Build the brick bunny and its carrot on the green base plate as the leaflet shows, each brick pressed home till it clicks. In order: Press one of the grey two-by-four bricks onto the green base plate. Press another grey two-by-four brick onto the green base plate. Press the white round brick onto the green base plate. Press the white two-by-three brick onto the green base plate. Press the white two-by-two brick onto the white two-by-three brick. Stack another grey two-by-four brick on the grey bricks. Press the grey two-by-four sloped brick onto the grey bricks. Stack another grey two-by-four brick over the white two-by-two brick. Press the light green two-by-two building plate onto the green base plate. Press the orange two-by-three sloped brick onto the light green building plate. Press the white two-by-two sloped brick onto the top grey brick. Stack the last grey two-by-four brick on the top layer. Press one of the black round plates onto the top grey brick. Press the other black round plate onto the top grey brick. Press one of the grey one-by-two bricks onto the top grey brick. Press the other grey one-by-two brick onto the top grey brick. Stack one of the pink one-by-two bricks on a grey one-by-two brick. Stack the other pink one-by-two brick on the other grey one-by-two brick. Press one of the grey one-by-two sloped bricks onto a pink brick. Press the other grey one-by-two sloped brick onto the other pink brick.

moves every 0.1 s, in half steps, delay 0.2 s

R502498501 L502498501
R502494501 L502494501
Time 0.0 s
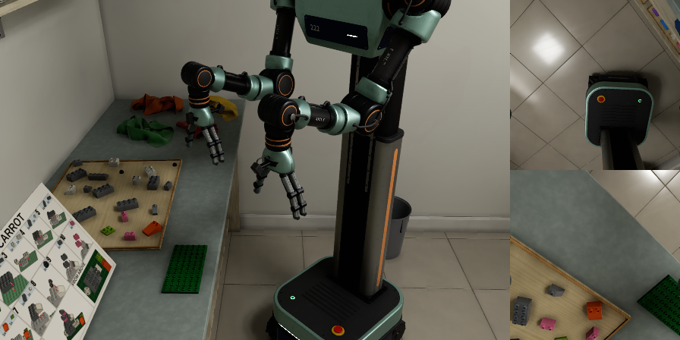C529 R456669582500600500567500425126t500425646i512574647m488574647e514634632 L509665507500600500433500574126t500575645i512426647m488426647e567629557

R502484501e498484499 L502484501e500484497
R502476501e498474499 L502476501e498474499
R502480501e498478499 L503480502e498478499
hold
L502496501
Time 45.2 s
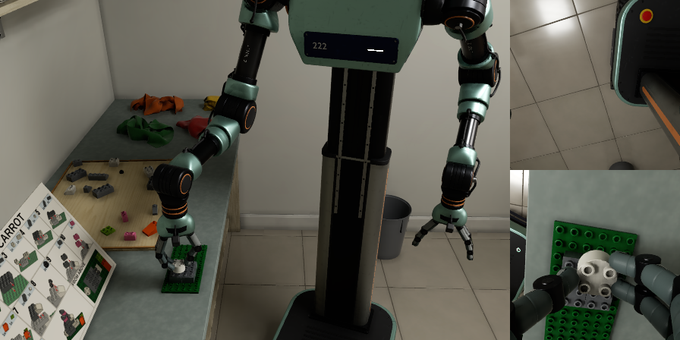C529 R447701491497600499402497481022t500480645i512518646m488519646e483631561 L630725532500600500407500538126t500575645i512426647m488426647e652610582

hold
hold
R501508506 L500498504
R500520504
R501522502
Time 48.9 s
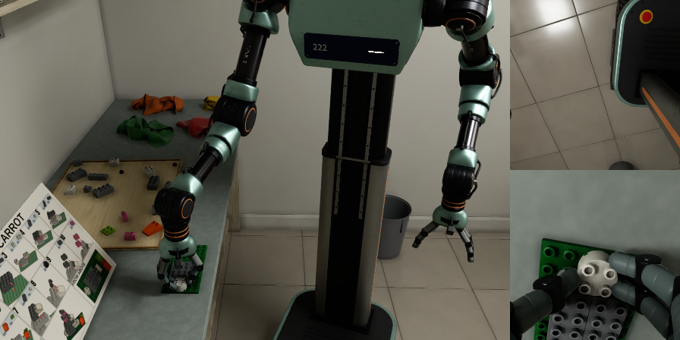C529 R447714490497600502402497479022t500480644i512518646m488519646e483629555 L630725531500600500407500538126t500575645i512426647m488426647e652610582

Rt500507498i500495499m500494499
Rt500499500i500501500m500501500
Rt500498500i500502500m500502500
Rt500497500i500503500m500503500
Rt500496500i500504500m500504500
Rt500494500i500507500m500507500
Rm500505500
hold
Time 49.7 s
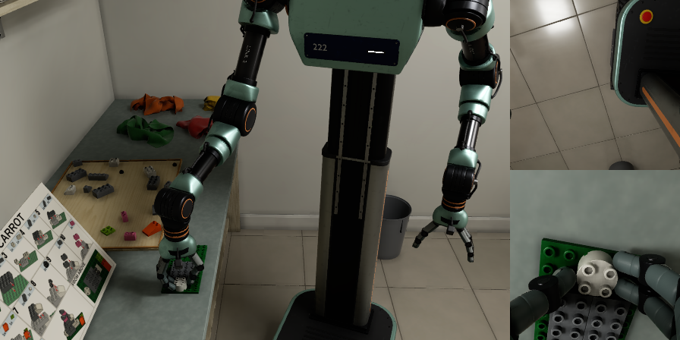C529 R447714490497600502402497479031t500475645i512523647m488524647e483629555 L630725531500600500407500538126t500575645i512426647m488426647e652610582

hold
R500494500
R499470503
R495450512
R477456542500496500500
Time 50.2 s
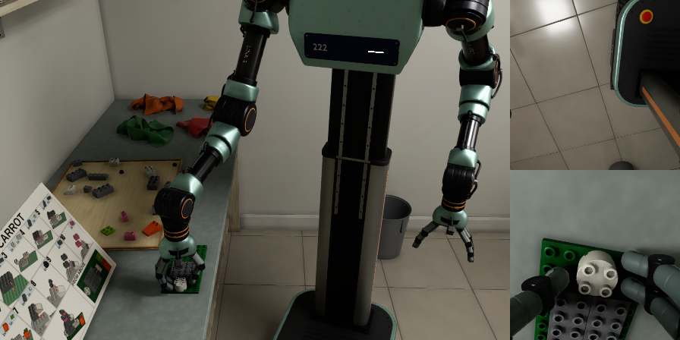C529 R447714490497600502402497479040t500471645i512528647m488528647e483629555 L630725531500600500407500538126t500575645i512426647m488426647e652610582

R458474573500490500500
R450488588499488498500
R446496590499486498500
R447498592499486498500
R450496588499488498500
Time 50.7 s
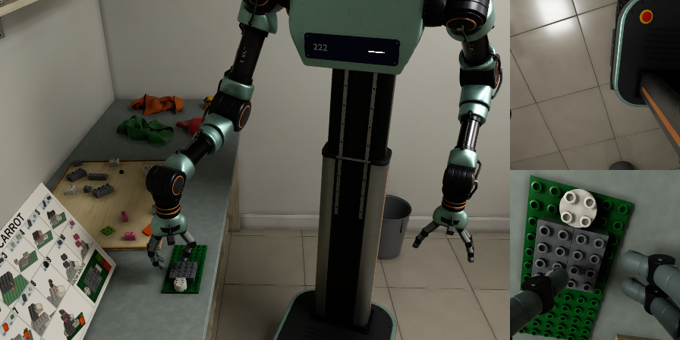C529 R438705506497600501404497472040t500471645i512528647m488528647e475630576 L630725531500600500407500538126t500575645i512426647m488426647e652610582

R448496589500488500500
R448496589500486500500
R448496589500486500500
R448496589500488500500
R449498591499488498500
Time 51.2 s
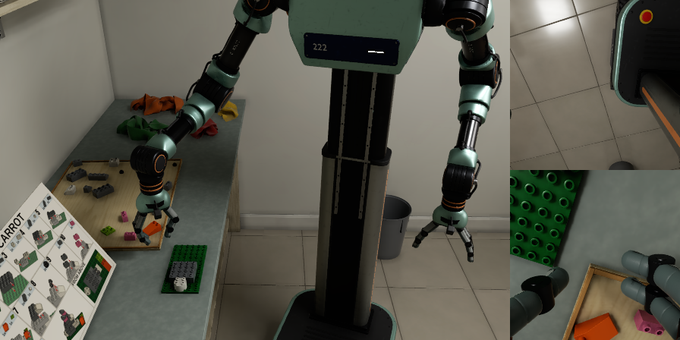C529 R424705531497600501409498459040t500471645i512528647m488528647e462622598 L630725531500600500407500538126t500575645i512426647m488426647e652610582

R450498588497486499500
R448496589498486501500
R448496589500488500500
R448496589500488500500
R450496588500488500500
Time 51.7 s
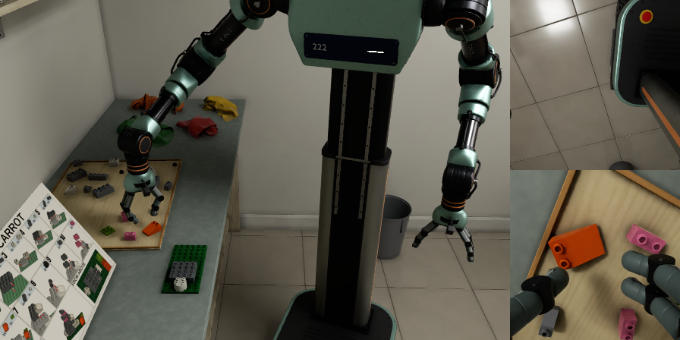C529 R411704553497600499414497449040t500471645i512528647m488528647e453609612 L630725531500600500407500538126t500575645i512426647m488426647e652610582

R450496588500486500500
R453496585500486500500
R463496566498490501500
R473496546500494500500
R486496525
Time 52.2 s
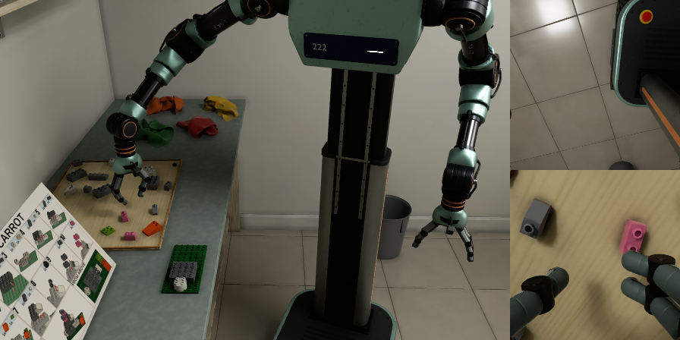C529 R398704578498600498421497439040t500471645i512528647m488528647e446595619 L630725531500600500407500538126t500575645i512426647m488426647e652610582

hold
hold
hold
hold
hold
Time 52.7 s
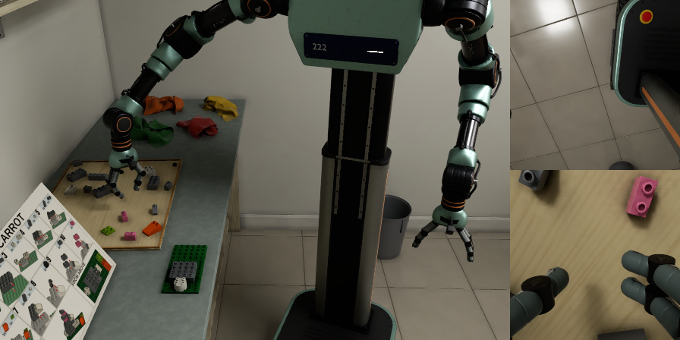C529 R394703585498600498423497437040t500471645i512528647m488528647e445593620 L630725531500600500407500538126t500575645i512426647m488426647e652610582

R504500498
R505498497
R504498498
hold
hold
B499500499
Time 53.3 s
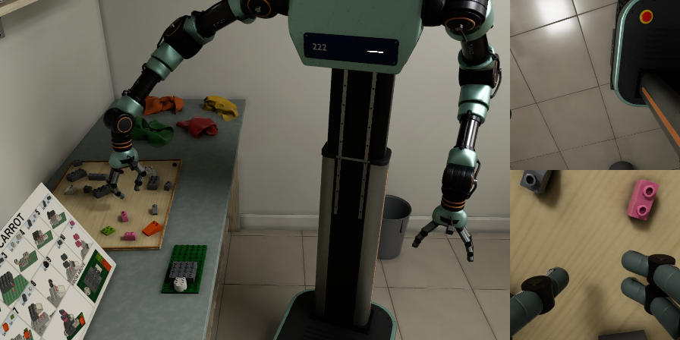C529 R394704584498600498423497437040t500471645i512528647m488528647e445593620 L630725531500600500407500538126t500575645i512426647m488426647e652610582

B492496489
B478491472
B466486457
B459484449
B461484452
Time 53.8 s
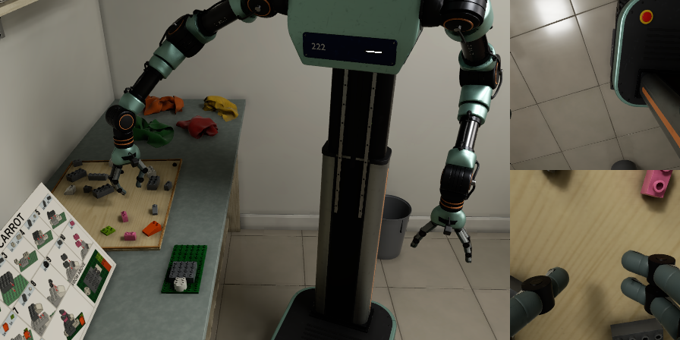C529 R395703599498600499419498441040t500471645i512528647m488528647e449593638 L627725532500600501410500543126t500575645i512426647m488426647e653610584

B471488464
B487494482
hold
hold
hold
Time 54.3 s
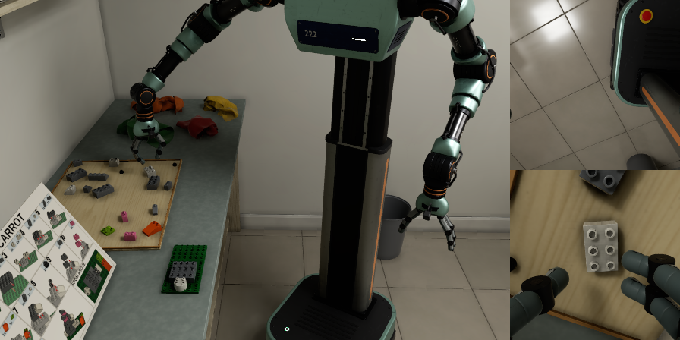C529 R401704641498600498412497452040t500471645i512528647m488528647e456593664 L622725545500600499416500555126t500575645i512426647m488426647e653610588

hold
hold
hold
hold
hold
